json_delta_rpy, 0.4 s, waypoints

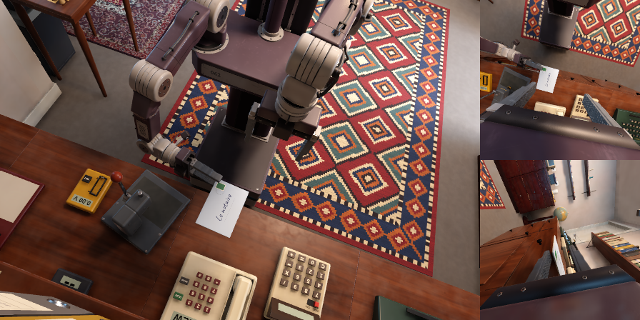R 447 12 14, 18 98 0, 0 0 100, 44. L 452 128 349, 0 0 -100, 0 100 0, 110. Camera 822 94 948, -45 -4 -89, -33 94 13

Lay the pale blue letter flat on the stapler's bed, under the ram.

{"right": {"position": {"x": -10.7, "y": 21.8, "z": 10.5}, "rotation": {"roll": -0.1, "pitch": 0.0, "yaw": 0.2}, "grip": 0.39}, "left": {"position": {"x": -0.2, "y": 0.2, "z": 0.0}, "rotation": {"roll": 0.0, "pitch": -0.1, "yaw": 0.0}}}
